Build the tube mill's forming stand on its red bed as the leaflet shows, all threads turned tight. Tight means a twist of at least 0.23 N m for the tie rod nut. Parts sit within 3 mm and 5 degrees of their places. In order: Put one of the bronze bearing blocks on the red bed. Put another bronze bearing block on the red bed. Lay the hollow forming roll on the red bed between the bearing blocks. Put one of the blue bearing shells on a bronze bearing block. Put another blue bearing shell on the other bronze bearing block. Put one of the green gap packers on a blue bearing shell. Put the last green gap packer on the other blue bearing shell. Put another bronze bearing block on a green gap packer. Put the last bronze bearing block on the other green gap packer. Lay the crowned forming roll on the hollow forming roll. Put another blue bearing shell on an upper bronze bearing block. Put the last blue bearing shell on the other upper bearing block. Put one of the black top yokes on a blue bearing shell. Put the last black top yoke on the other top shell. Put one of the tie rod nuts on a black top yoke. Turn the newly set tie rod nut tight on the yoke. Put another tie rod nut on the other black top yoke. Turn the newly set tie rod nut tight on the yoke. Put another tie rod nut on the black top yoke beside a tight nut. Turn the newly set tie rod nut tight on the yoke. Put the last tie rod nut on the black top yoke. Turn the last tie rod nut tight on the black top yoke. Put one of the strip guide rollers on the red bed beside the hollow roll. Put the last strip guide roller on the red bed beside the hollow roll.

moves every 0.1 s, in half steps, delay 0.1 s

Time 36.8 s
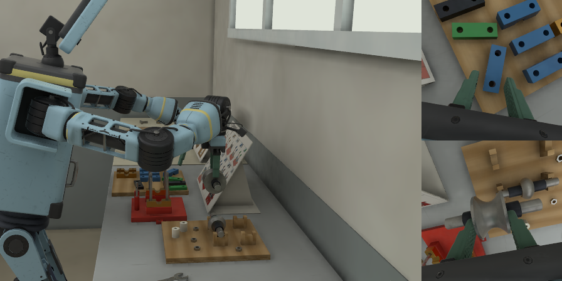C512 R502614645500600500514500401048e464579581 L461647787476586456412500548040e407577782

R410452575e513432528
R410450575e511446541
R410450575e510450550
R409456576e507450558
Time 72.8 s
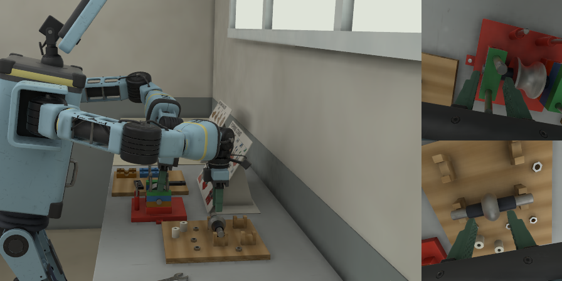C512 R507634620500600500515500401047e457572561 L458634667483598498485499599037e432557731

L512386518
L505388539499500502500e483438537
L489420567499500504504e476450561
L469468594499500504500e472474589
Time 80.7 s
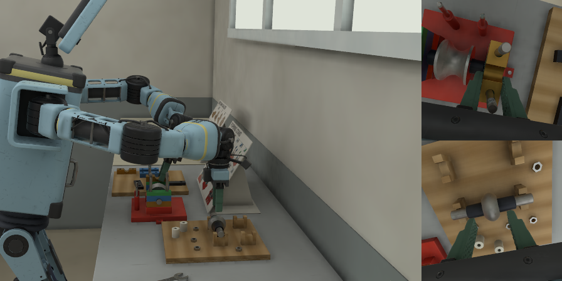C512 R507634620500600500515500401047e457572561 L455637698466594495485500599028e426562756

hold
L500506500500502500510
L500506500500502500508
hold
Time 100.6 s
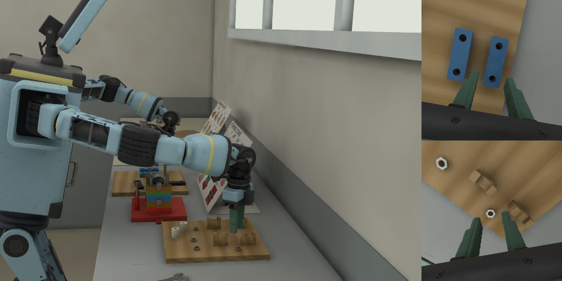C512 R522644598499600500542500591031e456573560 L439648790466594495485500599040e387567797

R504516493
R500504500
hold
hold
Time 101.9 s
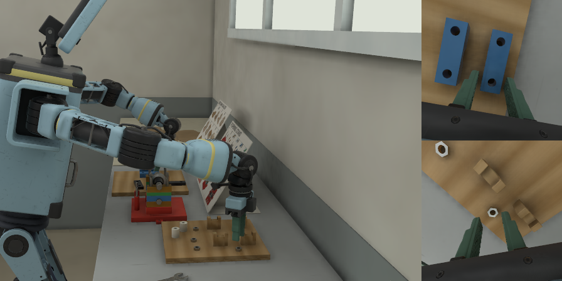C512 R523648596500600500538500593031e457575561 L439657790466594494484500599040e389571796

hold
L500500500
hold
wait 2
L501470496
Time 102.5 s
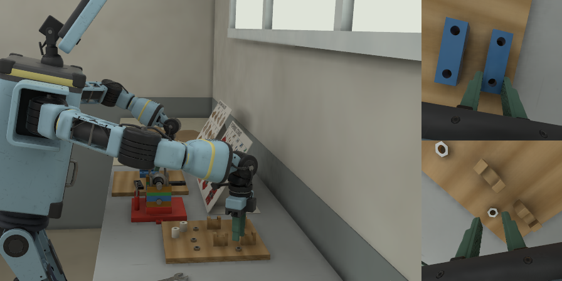C512 R523648596500600500538500593031e457575561 L439657790466594494484500599028e389571796

L503440485e490464508
L512430450
L518436411
L526444392500500500500
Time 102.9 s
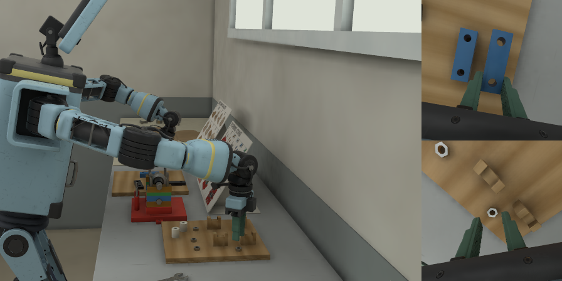C512 R523648596500600500538500593031e457575561 L440647785466594494484500599028e388566797

L526452385
L525456380e548478467
L525456382e554476462
L526456381e556478455
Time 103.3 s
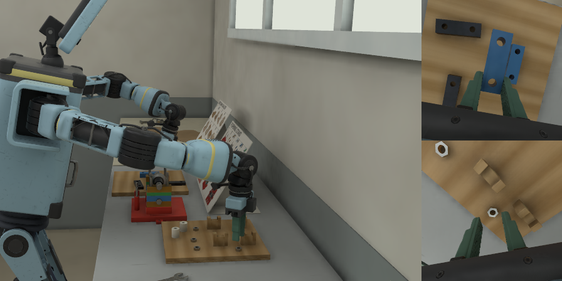C512 R523648596500600500538500593031e457575561 L445636761466594495484499599028e396561792

L522460383e556484451
L525454382e555480446
L524458384e557484439
L525456382e555482431
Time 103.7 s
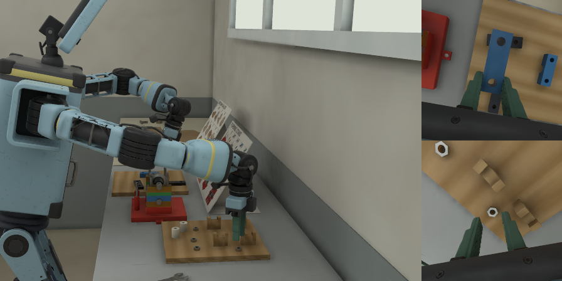C512 R523648596500600500538500593031e457575561 L451627735466594495484499599028e409557781

L525456382e551480426
L523458386e548482424
L520466393497502501500e544488423
L514486425
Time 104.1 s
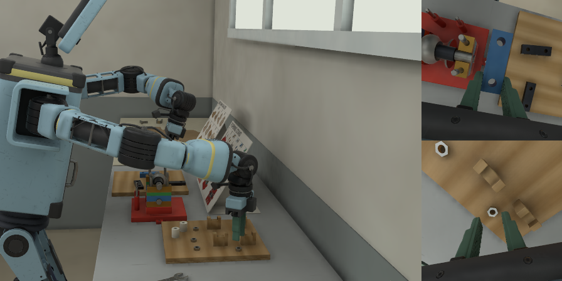C512 R523648596500600500538500593031e457575561 L456618709466594495484499599028e421553765

L508504455
R499502502 L504512483
hold
hold
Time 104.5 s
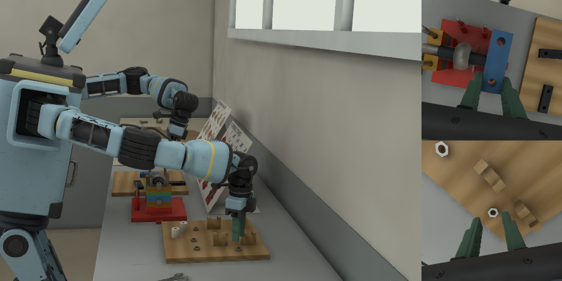C512 R523648596500600500538500593031e457575561 L458617698466594495485500599028e425553756

hold
L497508501
L498518503
L499520502
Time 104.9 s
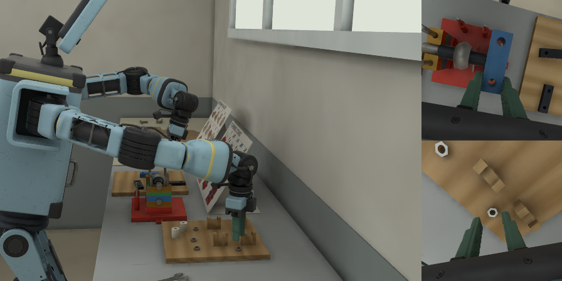C512 R523648596500600500538500593031e457575561 L458618698466594495485500599028e425553756

L500516500
L500514500
L500514500
L500508500
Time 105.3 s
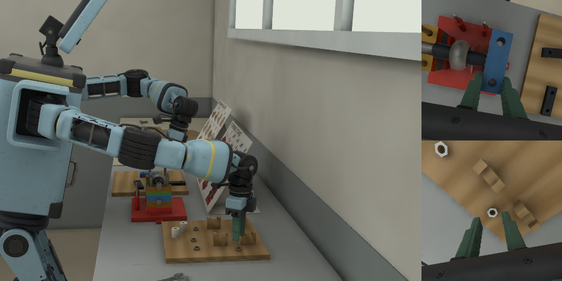C512 R523648596500600500538500593031e457575561 L458622698466594495485500599028e425556756

hold
hold
L500522500
L499542502
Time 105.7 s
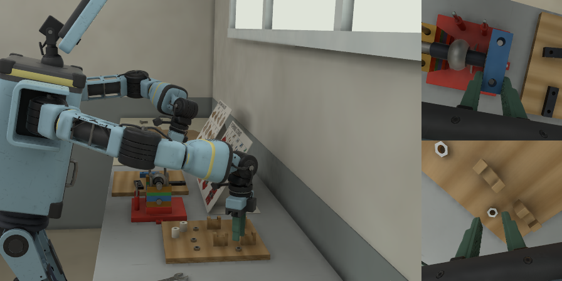C512 R523648596500600500538500593031e457575561 L458623698466594495485500599028e425557756

L499544502
L500530500
L500516500
hold
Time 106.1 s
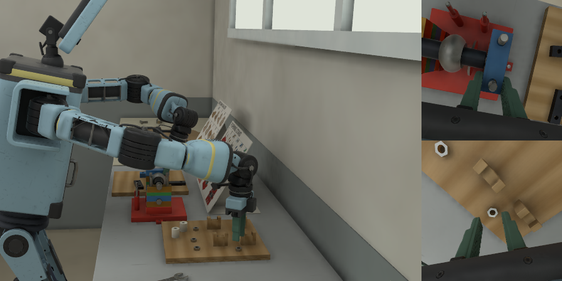C512 R523648596500600500538500593031e457575561 L458632698466594495485500599028e426562756

hold
hold
L499504502500502500510
L499504502500502500508
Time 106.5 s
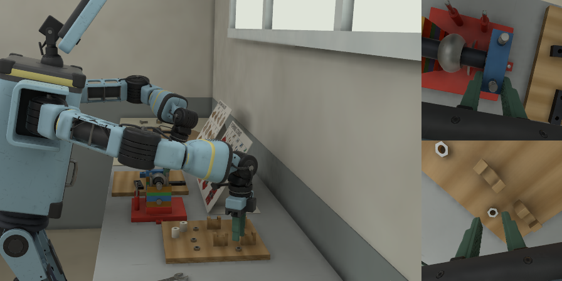C512 R523648596500600500538500593031e457575561 L458632698466594495485500599028e426562755

L500502500500500500500
hold
L501494498
L509474501
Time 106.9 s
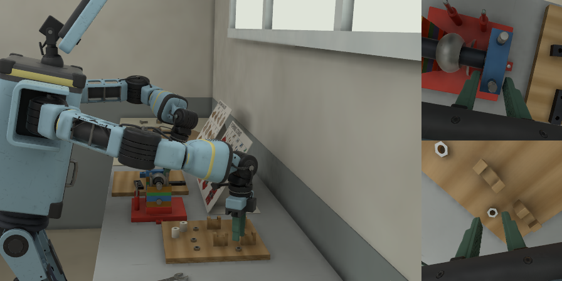C512 R523648596500600500538500593031e457575561 L458633698466594495485500599036e426562755

L519452508
L529442529e496466502
L535448556500500500504
L530482585
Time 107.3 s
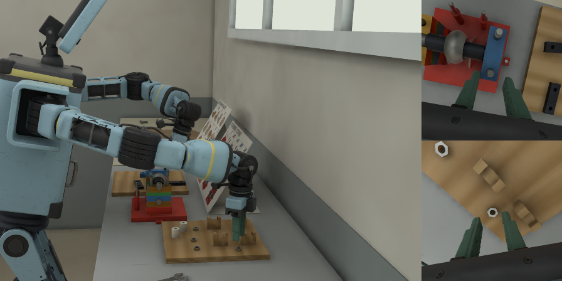C512 R523648596500600500538500593031e457575561 L462624701466594495486500599036e426557755

L518518603
L500536613
L484536612
L468534606e456506567
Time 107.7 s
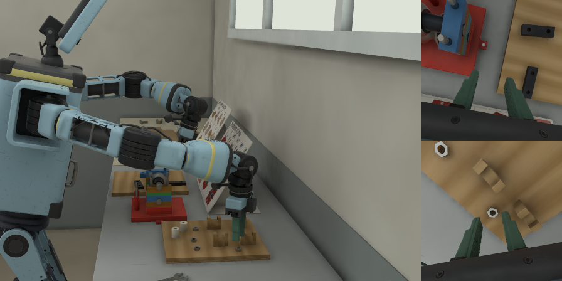C512 R523648596500600500538500593031e457575561 L466625722466594495485500599040e421558765

L461534602502498501500
L457534601
L450538601
L449534598
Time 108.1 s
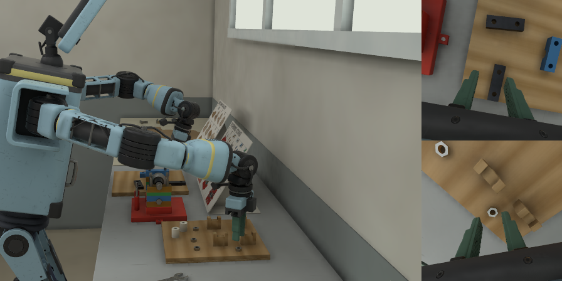C512 R523648596500600500538500593031e457575561 L458633745466594495484500599040e410561780

L448534597e439506553
L446534596e439506546
L452534591e443510539
L468538563
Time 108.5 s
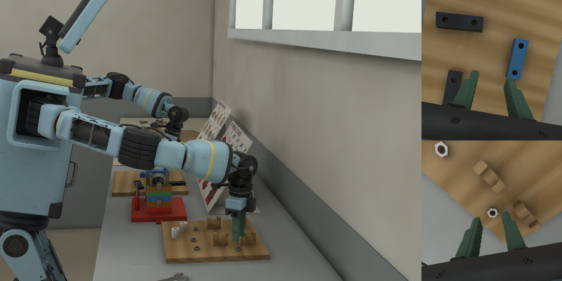C512 R523648596500600500538500593031e457575561 L446640767466594494484500599040e396563792

L484546528
L496526509
L499508502
hold
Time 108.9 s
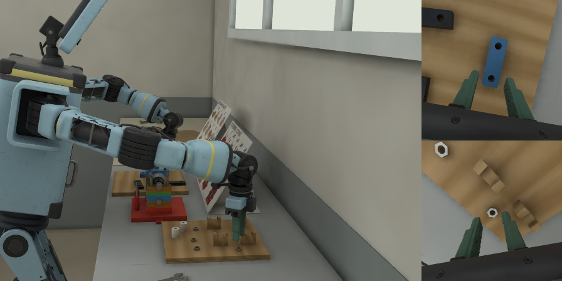C512 R523648596500600500538500593031e457575561 L441648775466594494484500599040e391566795

L500500500
L500502500
L500516500501500498500
L499532502
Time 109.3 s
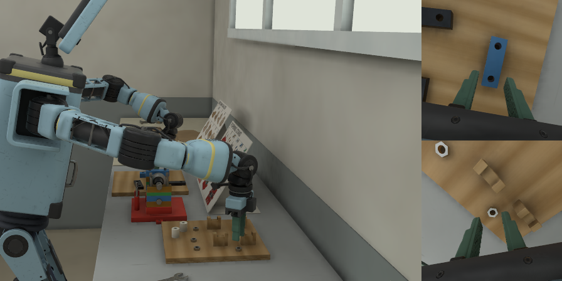C512 R523648596500600500538500593031e457575561 L441648775466594494484500599040e391566795

L499538502
L500536500
L501520498
hold
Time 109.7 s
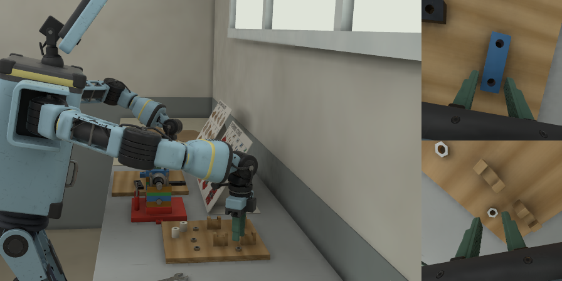C512 R523648596500600500538500593031e457575561 L441656776466594495484500599040e392570794

L500500500
L500500500500500500476
hold
hold
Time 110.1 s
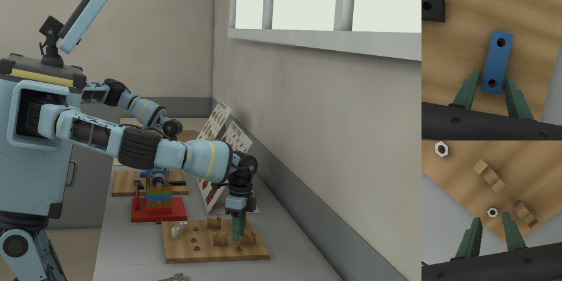C512 R523648596500600500538500593031e457575561 L441657776466594495484500599033e393571794

hold
hold
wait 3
L502476489
L505452474
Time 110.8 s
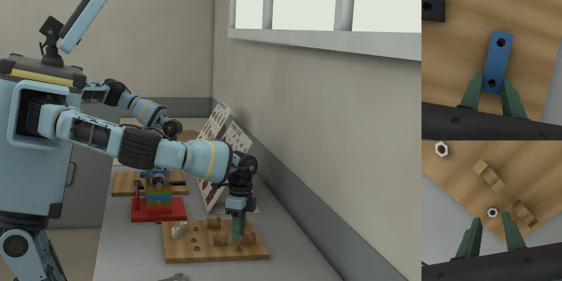C512 R523648596500600500538500593031e457575561 L441656775466594495484500599028e393571794

L513440441
L519442407e533470479
L524444391e544470469
L524444391e548474464
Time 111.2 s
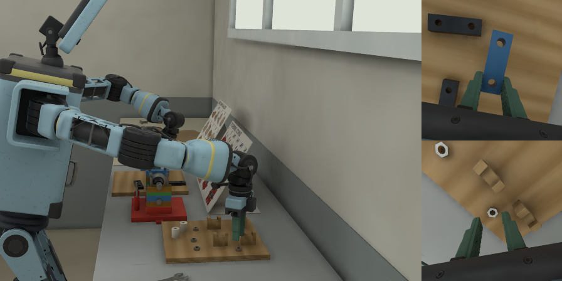C512 R523648596500600500538500593031e457575561 L444644760467594495484499599028e396565792

L521446392e547478462
L521444392e549478456
L520444393e549476451
L521444392e549476444
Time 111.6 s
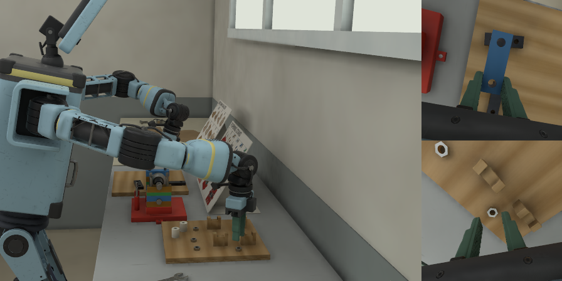C512 R523648596500600500538500593031e457575561 L449632736467594496484499599028e406560784

L521446392e550478439
L521444392497500501500e547474433
L519446392e545476429
L520442393e542476422
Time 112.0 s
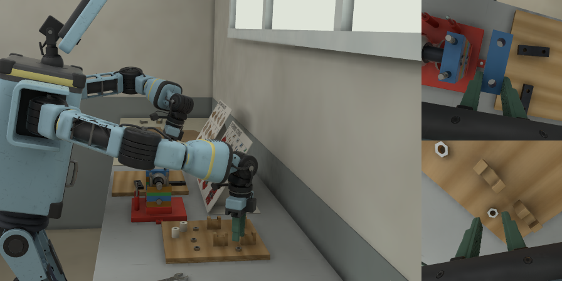C512 R523648596500600500538500593031e457575561 L454620713466594495484500599028e417555770

L520448393e541480417
L521446392e535478411
L521448392e531480406
L520452393500502500500e525482401
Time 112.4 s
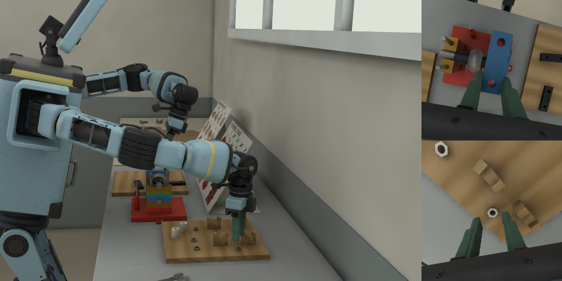C512 R523648596500600500538500593031e457575561 L459608689466594495485500599028e426550752

L515480409e520498412
L513504430e512508431
L509524453
L505534474
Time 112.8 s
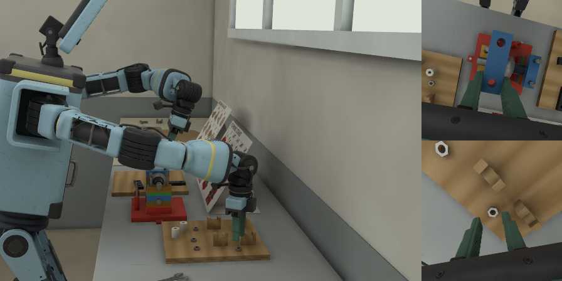C512 R523648596500600500538500593031e457575561 L462605670466594496485499599028e431548732

L503538488
L502540494
L501540496
L501536498
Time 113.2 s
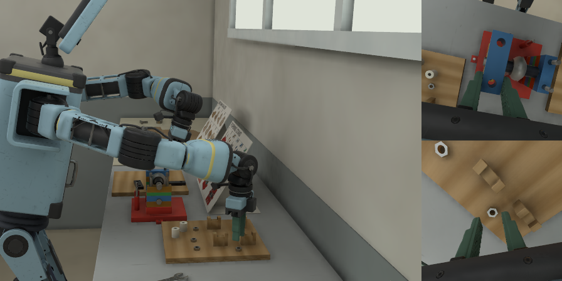C512 R523648596500600500538500593031e457575561 L463614667466594496485499599028e432553728

L500522500
hold
hold
hold
L499508502498500499500
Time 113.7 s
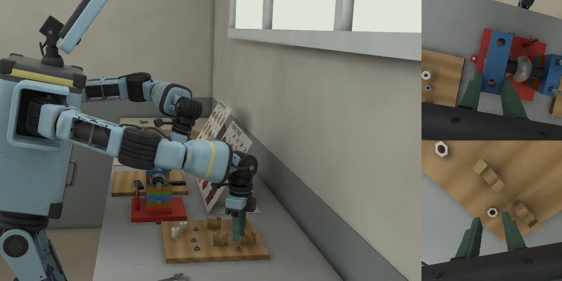C512 R523648596500600500538500593031e457575561 L463618667467594496485499599028e432556728

L498518503499500497500
L499520502
L500518500
L500510500
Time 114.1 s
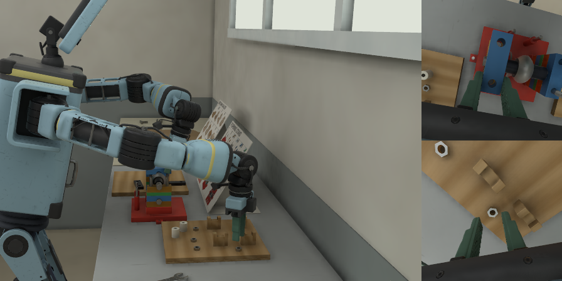C512 R523648596500600500538500593031e457575561 L463621668468595495485500599028e432558729

hold
hold
hold
L500522500
L501544498
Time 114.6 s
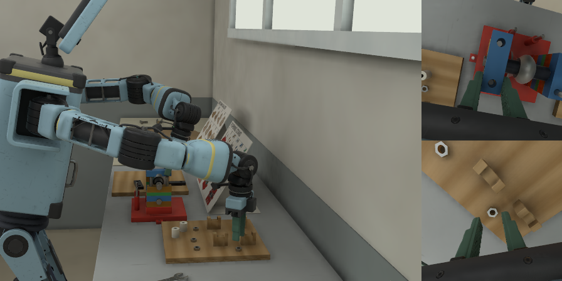C512 R523648596500600500538500593031e457575561 L463623668468595495485500599028e432558729

L500546500
L500530500
L500514500
hold
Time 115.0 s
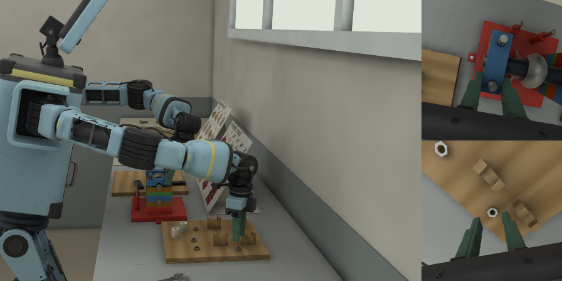C512 R523648596500600500538500593031e457575561 L463632668468595495485500599028e433564728

hold
L500502500501500498510
L500502500501500498508
hold
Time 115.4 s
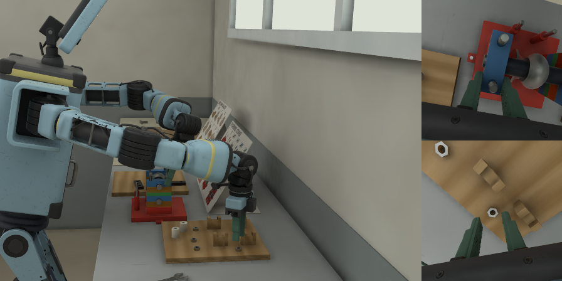C512 R523648596500600500538500593031e457575561 L463632668467594496485500599030e433564728

hold
L502496501
L509474501
L517452507
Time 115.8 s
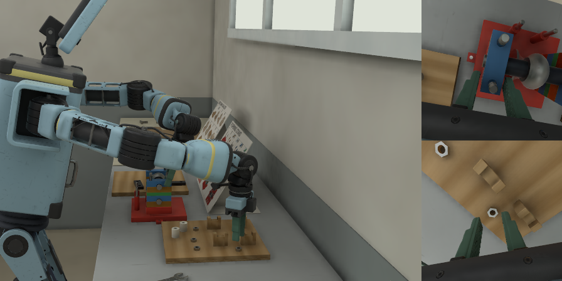C512 R523648596500600500538500593031e457575561 L463632668468595496485499599036e433564728

L526442529e496464509
L531450559500500500504
L529484586
L521522603499500502500
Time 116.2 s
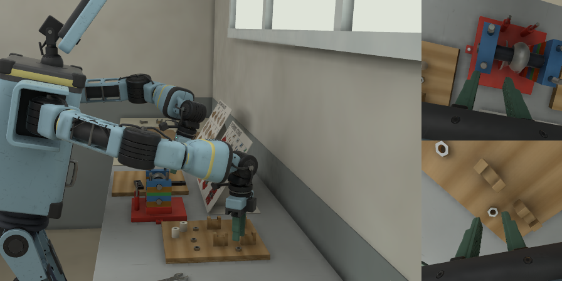C512 R523648596500600500538500593031e457575561 L468621674468595496485499599036e432557730

L518536610
L518536610
L514536610
L511536610502500501500
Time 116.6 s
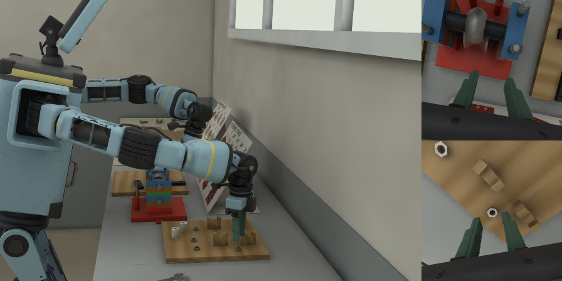C512 R523648596500600500538500593031e457575561 L473627698468595495485500599040e429561745

L504536610e482512553
L498536611e477510557
L485536610500498500500e471510562
L471536605
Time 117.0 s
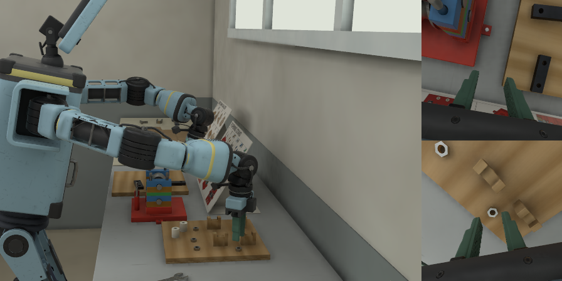C512 R523648596500600500538500593031e457575561 L474635722467594495485500599040e425564758

L459532602502500501500
L451534595
L466538559
L484542528
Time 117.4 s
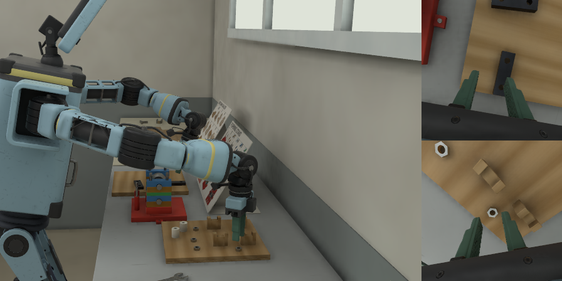C512 R523648596500600500538500593031e457575561 L465643745467594495485500599040e416566773

L494528508
hold
hold
hold
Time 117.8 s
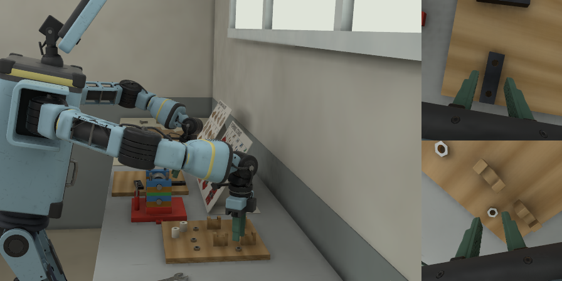C512 R523648596500600500538500593031e457575561 L463648748467594495485500599040e414569775

L502518501499500502500
L504536505
L502542504
L501536503500498500500
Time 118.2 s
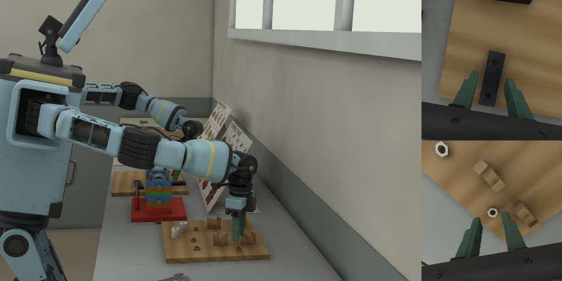C512 R523648596500600500538500593031e457575561 L463652749466594495485500599040e414572774

L500522500
hold
L500500500
L500500500500500500476
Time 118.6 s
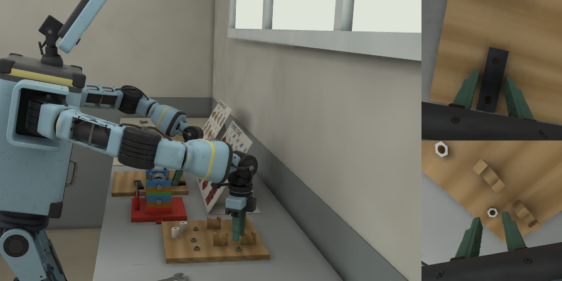C512 R523648596500600500538500593031e457575561 L463657749466594494484500599040e415575773

hold
hold
hold
hold
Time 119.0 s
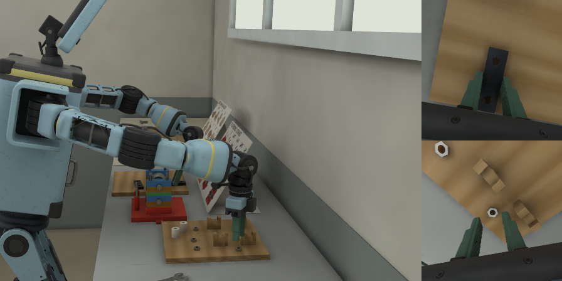C512 R523648596500600500538500593031e457575561 L463657749466594494484500599028e415575773

hold
L497474491
L494446477
L490424446e501450506
L483420417e508448496
